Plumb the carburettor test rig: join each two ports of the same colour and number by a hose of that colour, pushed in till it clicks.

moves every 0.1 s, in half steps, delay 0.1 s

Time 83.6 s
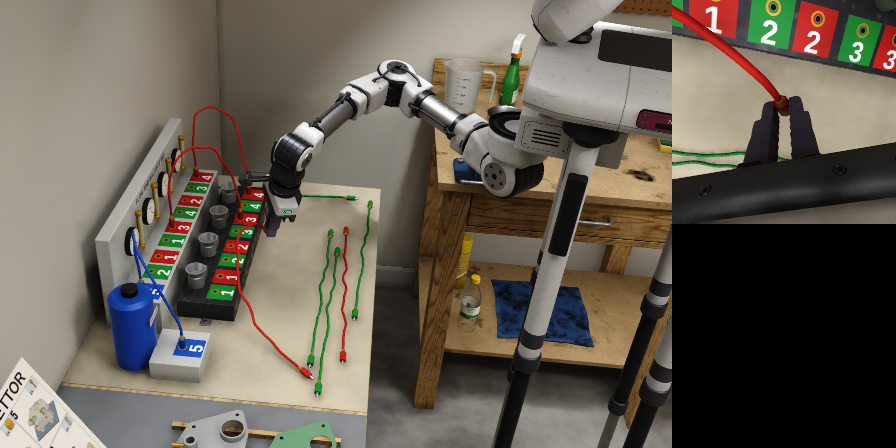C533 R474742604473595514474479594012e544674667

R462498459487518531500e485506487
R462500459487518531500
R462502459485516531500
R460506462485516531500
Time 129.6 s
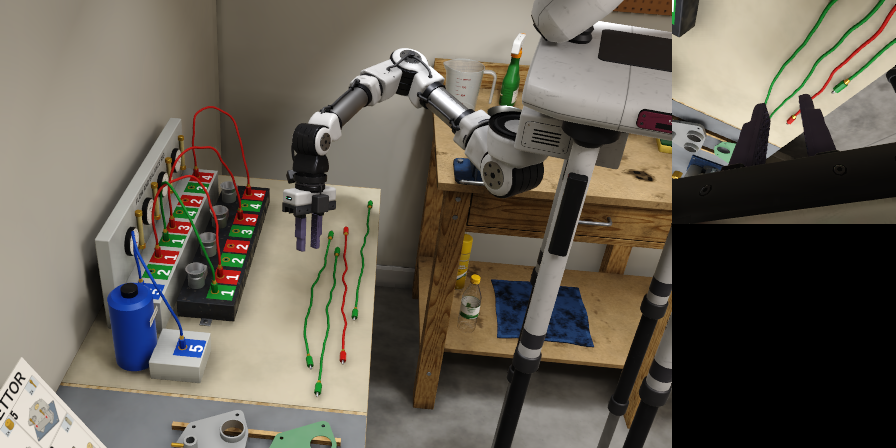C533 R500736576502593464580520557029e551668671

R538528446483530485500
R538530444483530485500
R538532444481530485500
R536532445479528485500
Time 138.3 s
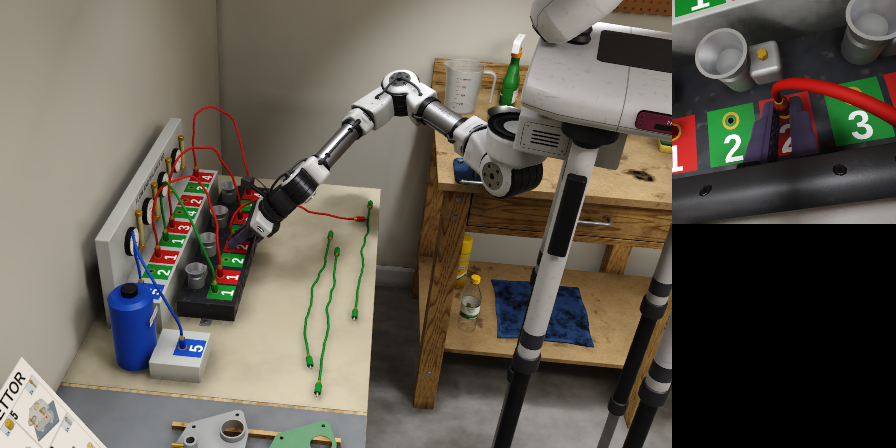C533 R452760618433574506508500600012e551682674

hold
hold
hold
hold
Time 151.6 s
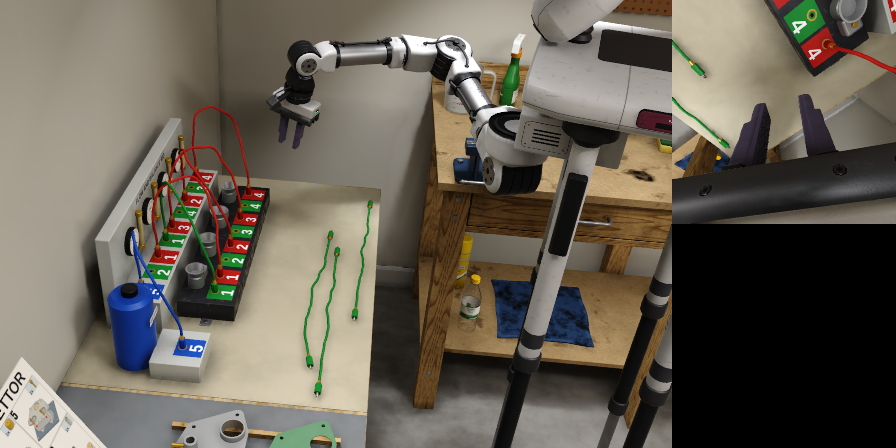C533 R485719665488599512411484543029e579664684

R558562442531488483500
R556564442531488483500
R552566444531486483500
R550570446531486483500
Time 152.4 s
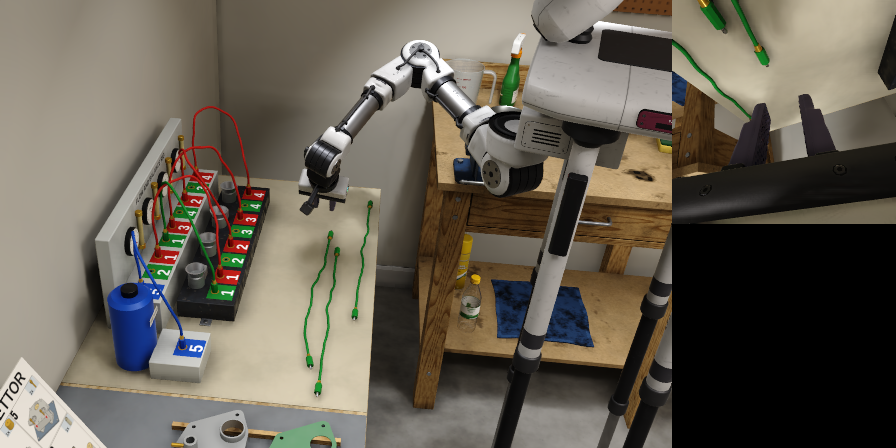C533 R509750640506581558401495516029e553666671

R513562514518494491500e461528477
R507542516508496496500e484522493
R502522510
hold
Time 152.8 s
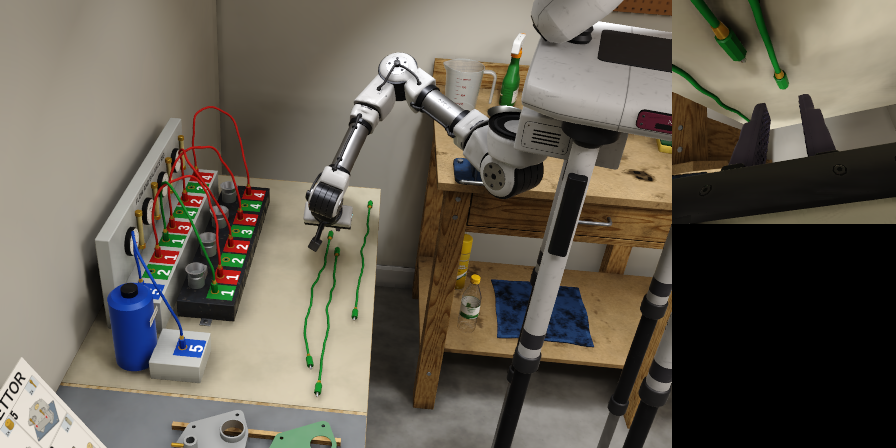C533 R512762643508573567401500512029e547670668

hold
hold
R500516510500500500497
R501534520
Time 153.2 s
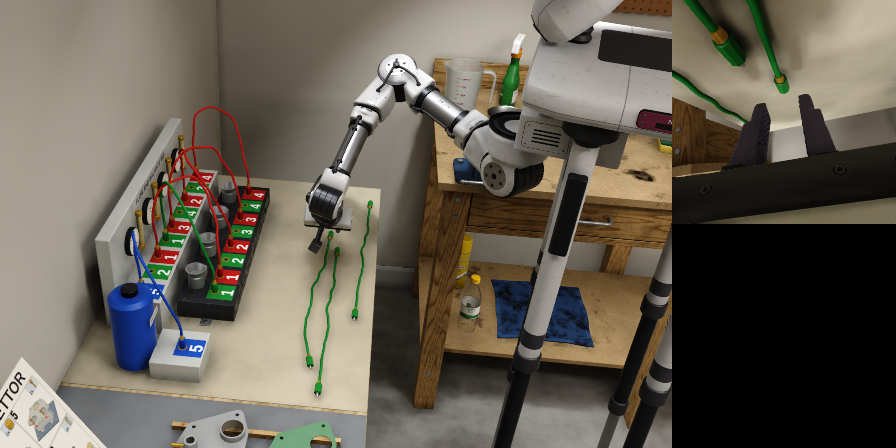C533 R512764644508574567401500512029e547671669

R501536520
R501528516
R500518510502500500500
R502512506
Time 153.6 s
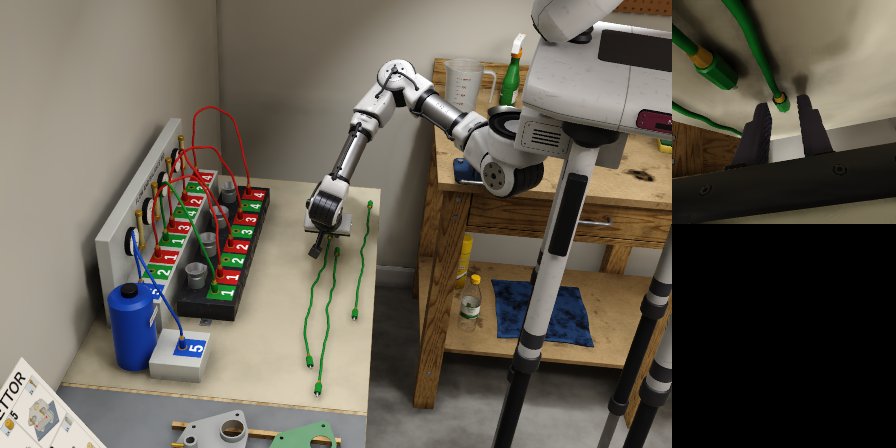C533 R512770648508573568401500512026e548675670

hold
hold
R500500500500500500474
hold
hold
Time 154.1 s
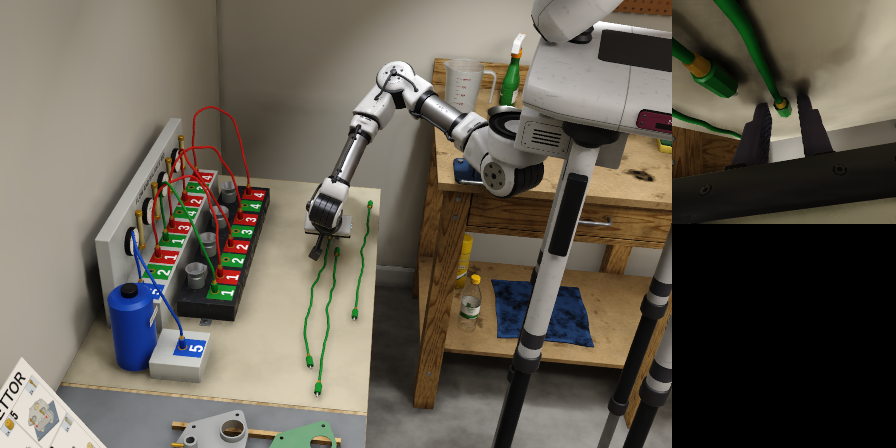C533 R512771648508573568401500512026e548676670

hold
hold
hold
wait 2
R500480496496504500500
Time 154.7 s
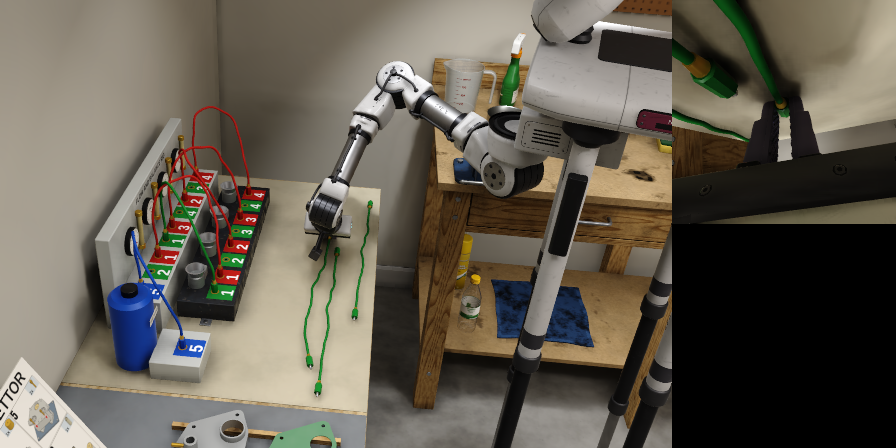C533 R512771648508573568401500512012e548676670

R500462490492510498500
R496458490486520495500
R492464494482528495500e516486509
R486468499482532495500
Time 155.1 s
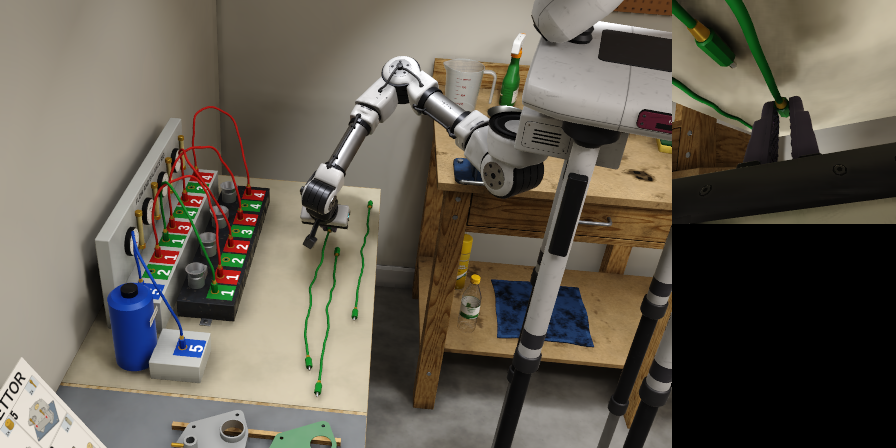C533 R511763646519579559403504525012e551672672

R482472503482534495500
R480476505482534497500
R478476507484534499500
R476478507486536501500
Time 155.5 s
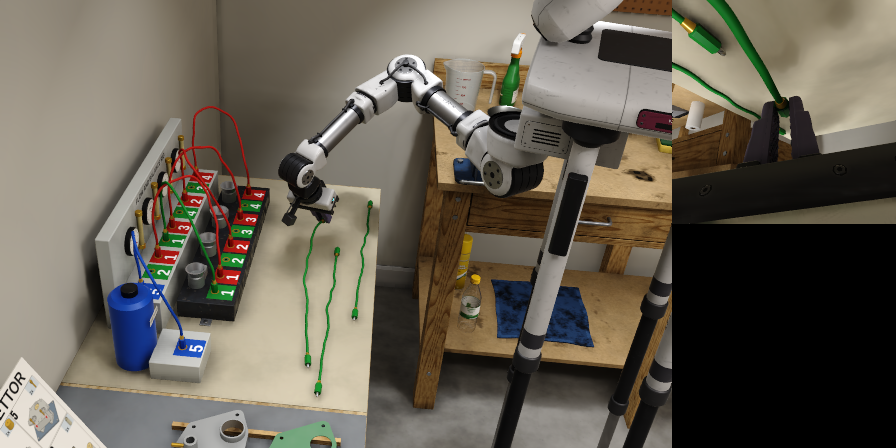C533 R508758647532584543411511545012e553673674

R474480507488536500500e502504502
R472480507488536502500e502502502
R472480507490536504500e504504504
R472482509492538506500e502508504
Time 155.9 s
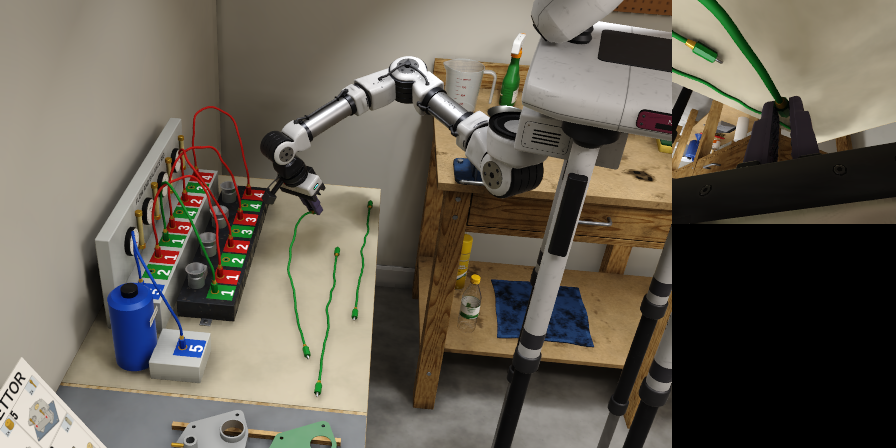C533 R501753649541588523429515569012e554674675

R472484511494538508500e504504504
R470486511494536510500e506504506
R470486511496536512500e508500506
R470486511499536516500
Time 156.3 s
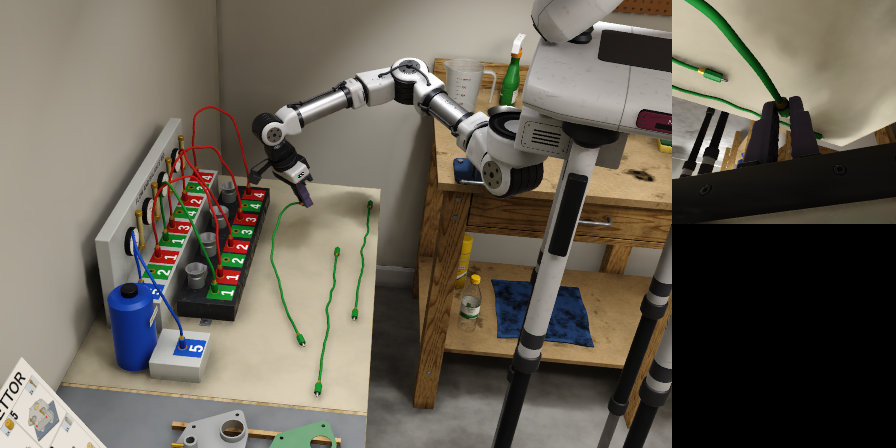C533 R495749651539592508450514585012e555675676

R470488511501534518500
R468488511501532520500
R468488511501530524500
R468490511503528526500
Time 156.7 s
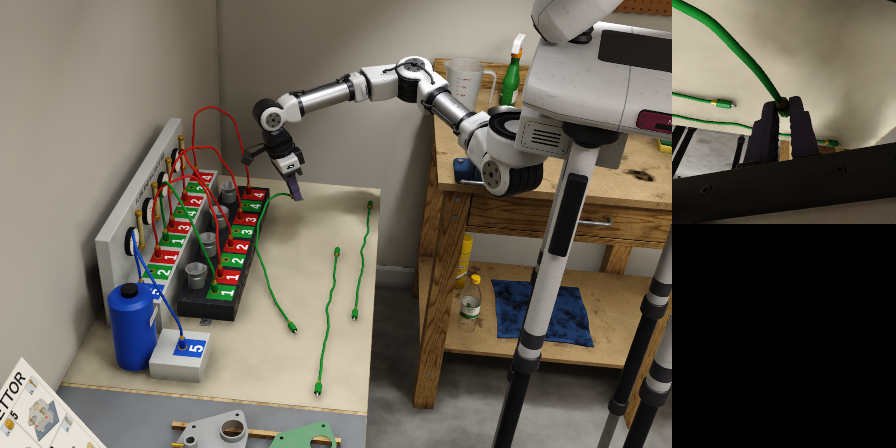C533 R489747653528596501468508595012e558675677

R468490511505526528500e524484511
R468492511503524530500e529484513
R468492513503522532500
R468492513503520534500
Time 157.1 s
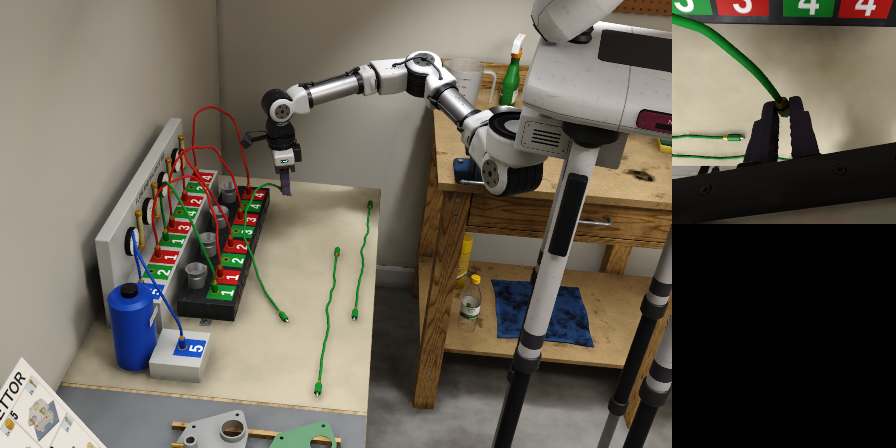C533 R481745656504600501488499599012e565672681

R466492511503518536500
R466496511503514536500
R466498511503512536500e533500515
R466498513501510538500e533502515
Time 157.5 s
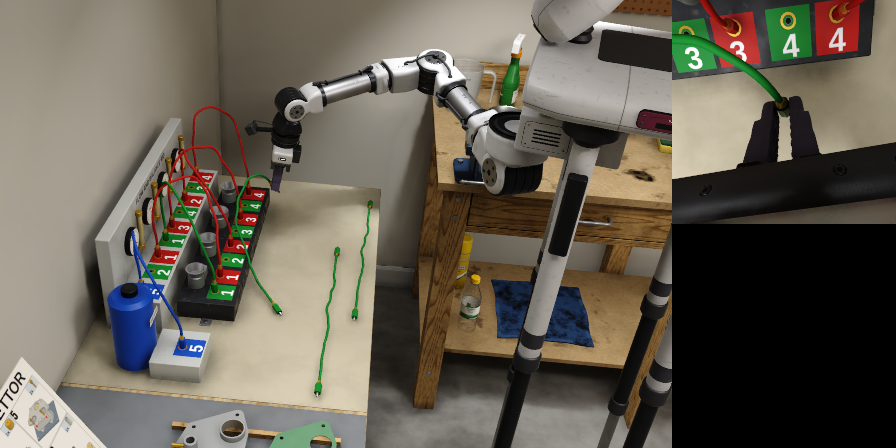C533 R474744659478597505501495600012e572672684

R466498513501508538500e533508515
R466502511499508538500e529518515
R466506511499506538500
R466510511500504540500
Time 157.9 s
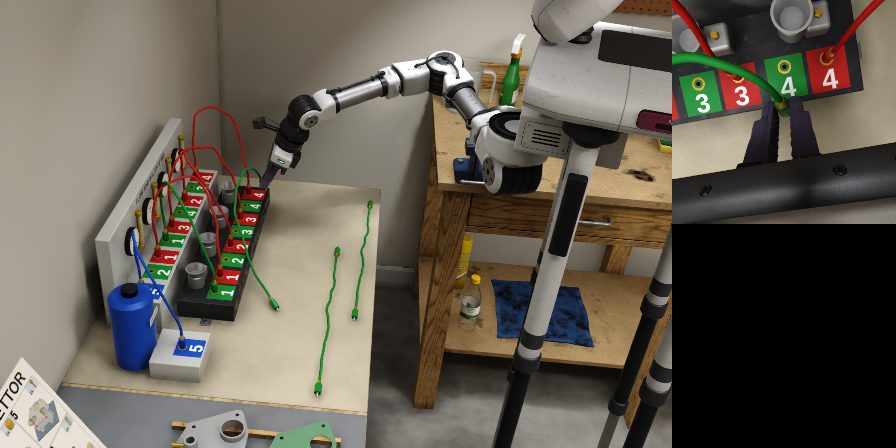C533 R467744662452587508508495600012e578675687

R468516509500502540500
R468526507497500536500
R468536505497498532500
R472538503499498522500e502562504
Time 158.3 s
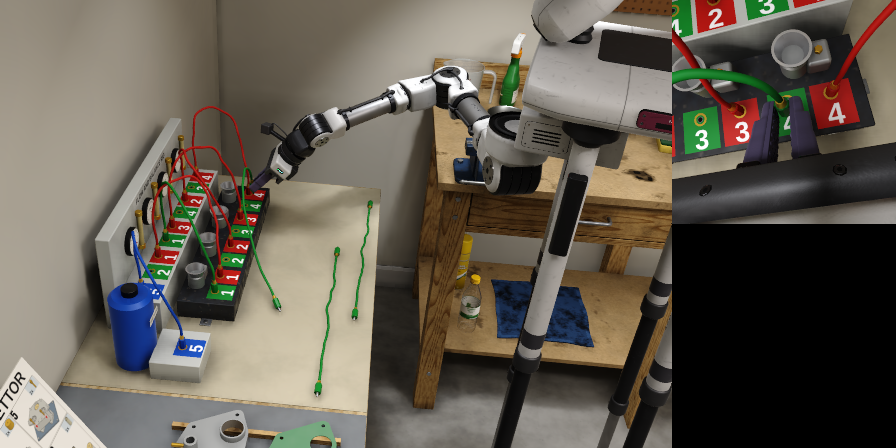C533 R460748663432573507509499600012e583684690

R476534501500500510500e490538500
R486518501500500504500
hold
R502500502
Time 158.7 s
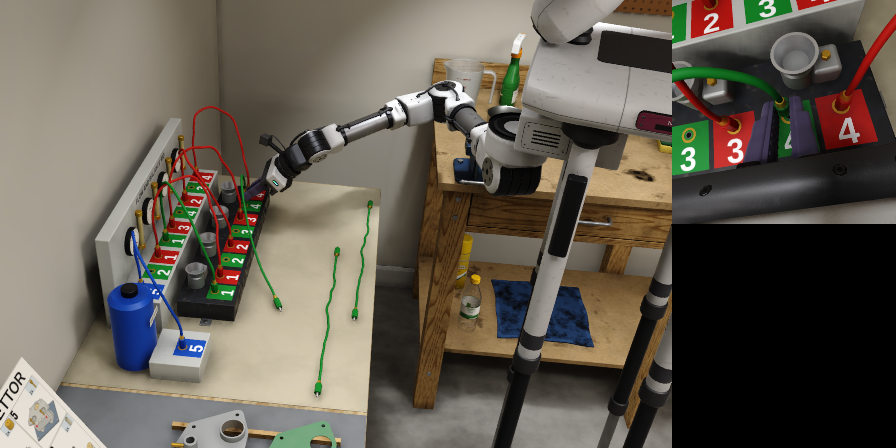C533 R456754663427568507508499600012e582694690

hold
hold
hold
hold
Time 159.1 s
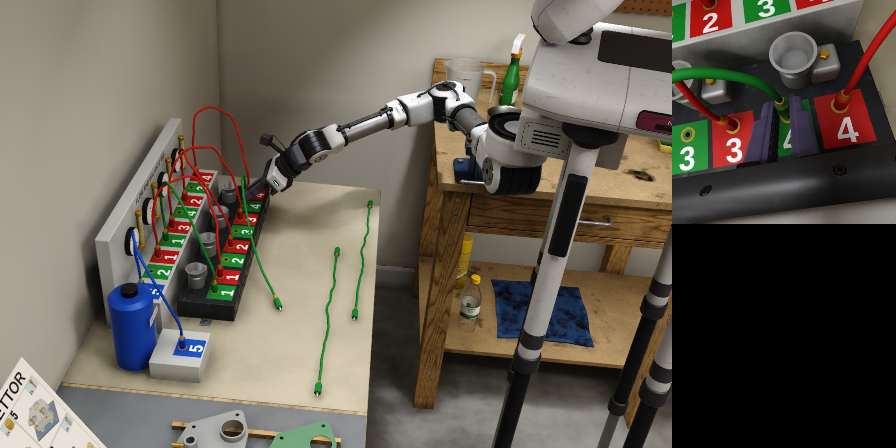C533 R457754663427568507508499600012e582694690

R498506500498500502500
R498514500
R500520500498500502500
R500522500
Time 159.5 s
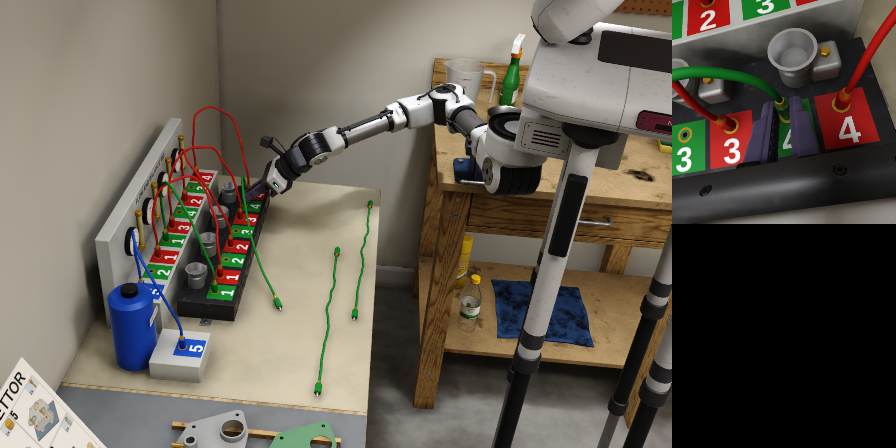C533 R456757663426567506508500600012e583697690

R498528500500500498500
R496542500
R496550502500500494500
R496556502e486514495
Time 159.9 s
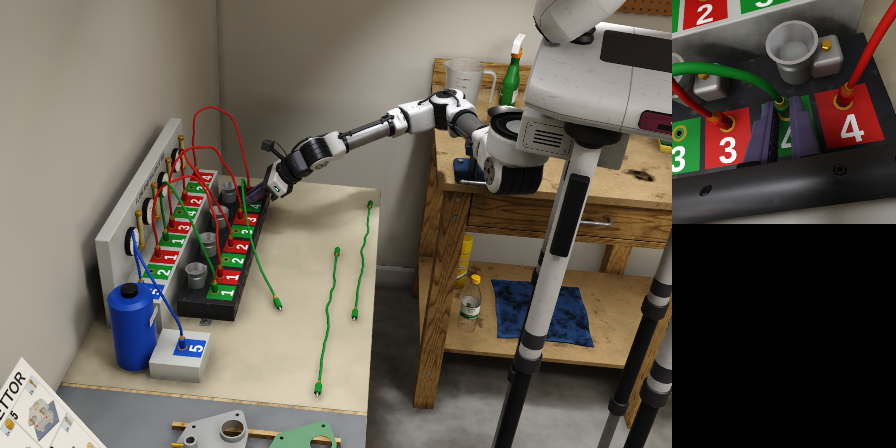C533 R456758663424565506508500600012e583700690

R494556502
R498542502
R500522500
R502500500500502492500
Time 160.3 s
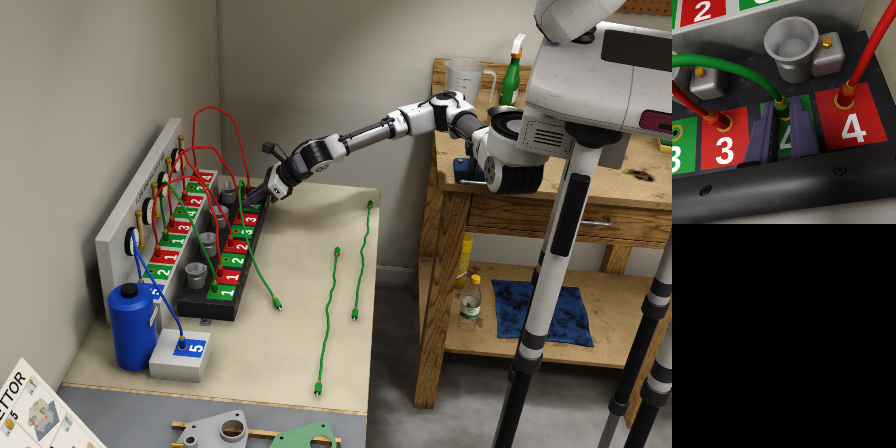C533 R456759663424565506508500600012e583700690

R502494500
hold
R502494500500500500500
hold
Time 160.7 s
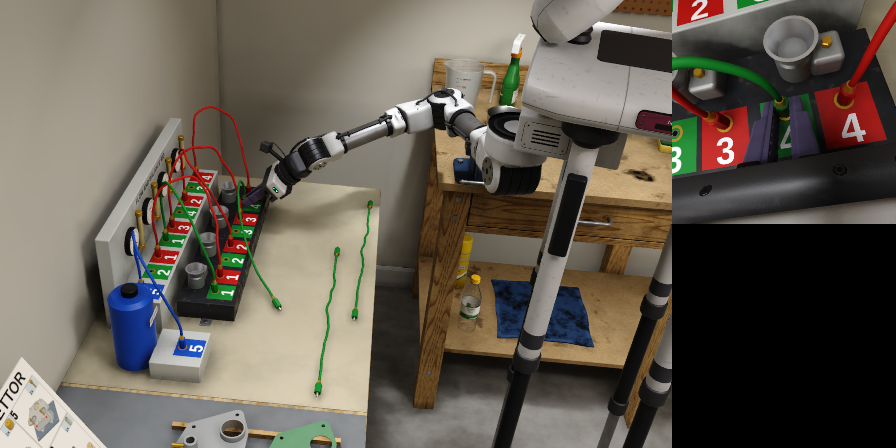C533 R456759663426567506508500600012e582699690

R502494500
R502494500500500500514
hold
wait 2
R500498500
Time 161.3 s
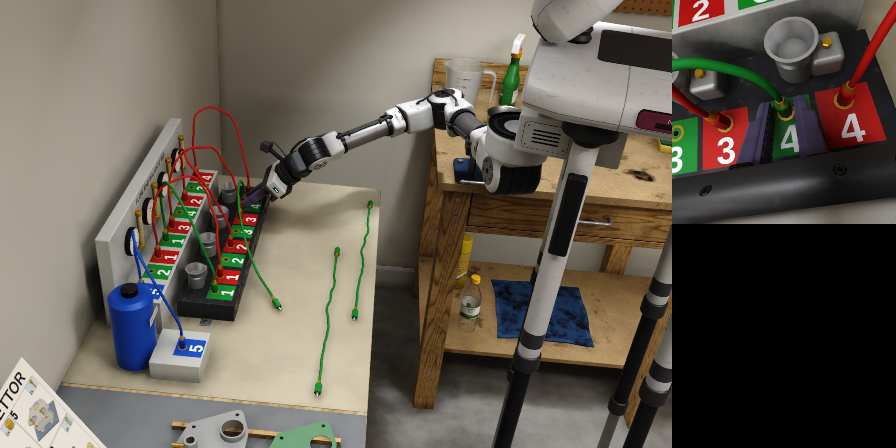C533 R456759663426567506508500600026e583698690

hold
hold
hold
R518484499500500500503
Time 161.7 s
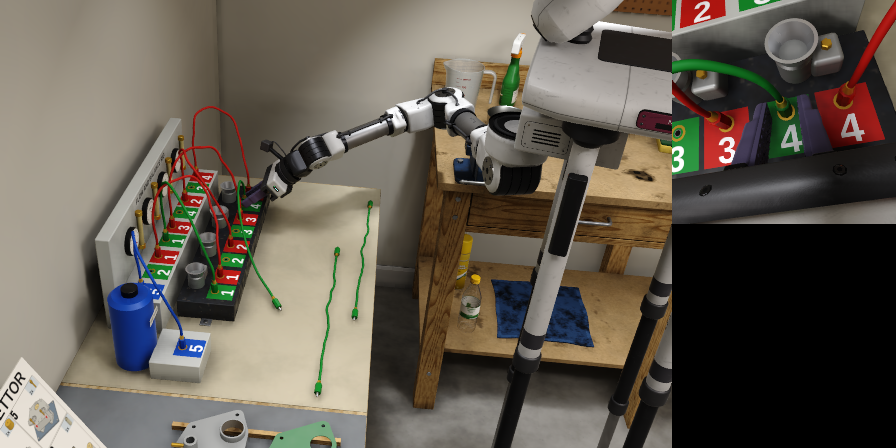C533 R456758663426567506508500600026e583698690

R538466499498500498500
R556452496492504488500
R566446491485506477500e528410503
R565446483481508471500e522404497
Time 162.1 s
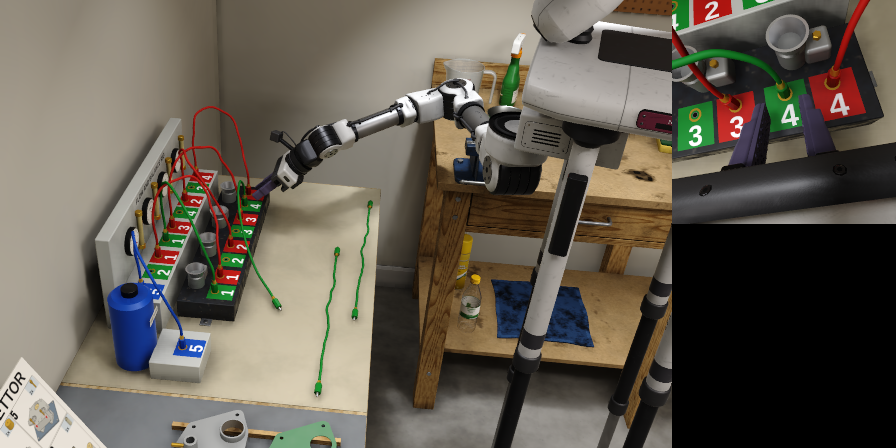C533 R467749662432573504511505599029e590687692

R559450472481510469500e514420493
R552456456481510469500e500440490
R544464442483510467500
R533474431483510467500
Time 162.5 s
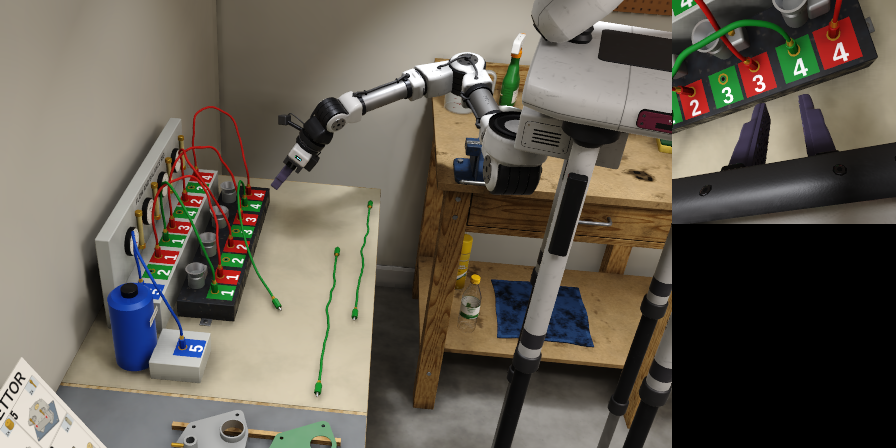C533 R479739654450587497521515597029e590673690

R525482423483512467500
R517490419483512467500e441476478
R511496420485514469500
R507500420487514468500
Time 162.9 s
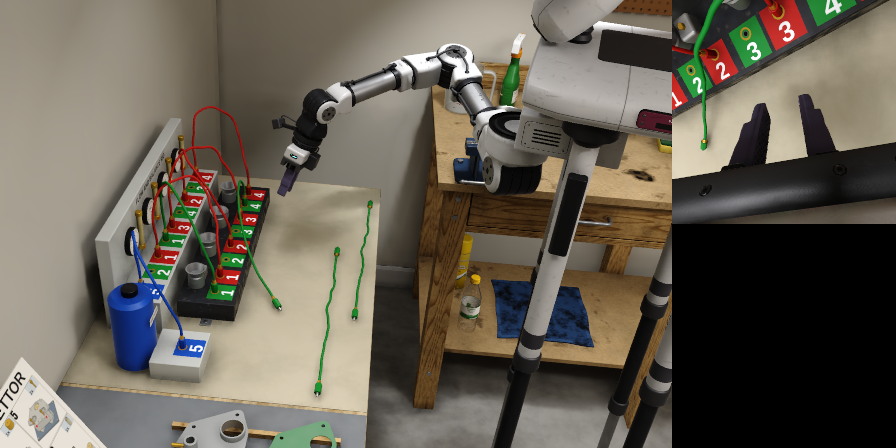C533 R482737637471595490535520592029e578668685

R503504418487514468500
R499508418485516469500e427504467
R497512420487516470500e429508465
R497516420487518470500e430514463
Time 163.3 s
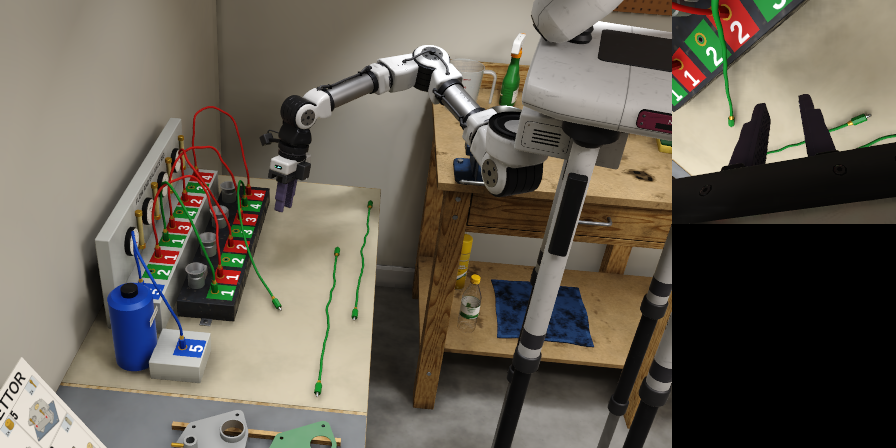C533 R482738621490598483548520585029e566668681

R495520420487518470500e432524463
R493522422487518470500e436524460
R493524424489520470500
R493526424489520472500
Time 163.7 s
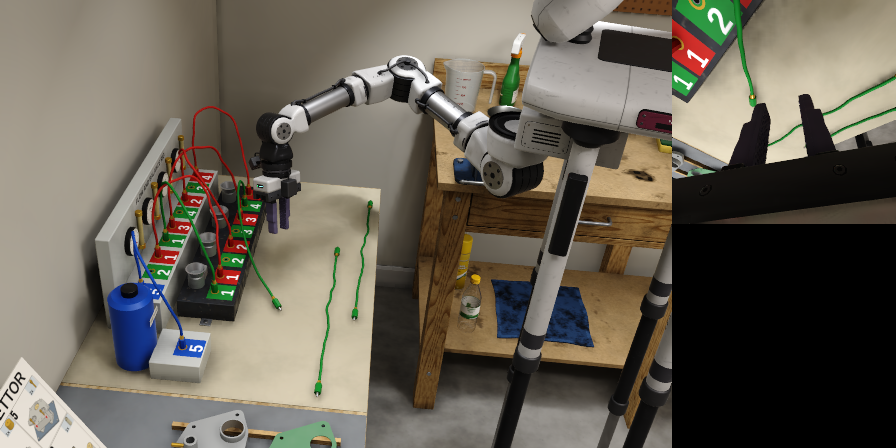C533 R481743602511596472565514574029e548674670

R491530426487520472500
R493538430487522474500
R495544432489524474500e463540465
R500550442489522476500
